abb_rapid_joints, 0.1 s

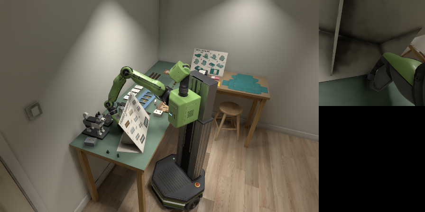R joints -50 136 98 51 48, 413 -297 19, -1 1 -100, -21 98 1, 8, tips 15 31 124, 15 63 125, 7 44 69, -10 40 61. Torso joints 559. Base. Camera 829 864 1072, -46 -68 -57, -84 55 2
MoveAbsJ [-49.9,135.8,98.3,50.5,48.0], vmax, fine, tool0;
g_MoveTo 7.9;
Set_thumb [15.2,30.7,124.0];
Set_index [15.3,63.4,125.4];
Set_middle [6.8,43.9,69.2];
Set_ring [-10.0,40.1,61.0];
Set_torso [559.2];
Set_base [0.0,0.0,0.0];

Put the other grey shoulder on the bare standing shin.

MoveAbsJ [-48.4,135.4,97.9,52.9,48.8], vmax, fine, tool0;
g_MoveTo 0.0;
Set_thumb [15.2,34.8,123.0];
Set_index [15.4,58.2,124.3];
Set_middle [6.8,43.9,66.2];
Set_ring [-10.0,41.1,59.0];
Set_torso [552.6];
